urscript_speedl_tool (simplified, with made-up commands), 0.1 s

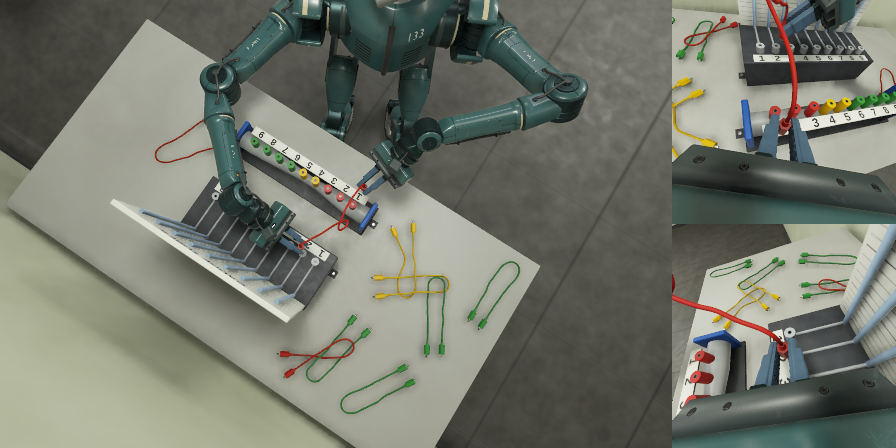R -94 1040 82, 64 62 -45, -58 0 -81, 13. L 71 1040 234, -65 62 -45, -57 -1 82, 15. Base. Camera 1187, 0 99 13, 100 0 0

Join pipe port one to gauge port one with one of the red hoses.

right: speedl(in_tool([0.049, 0.023, 0.096, 0.00, 0.00, 0.00]), a=5)
right: rq_move(254)
left: speedl(in_tool([0.042, -0.029, 0.084, 0.00, 0.00, 0.00]), a=5)
left: rq_move(255)
set_base([0.000, 0.000, 0.00])
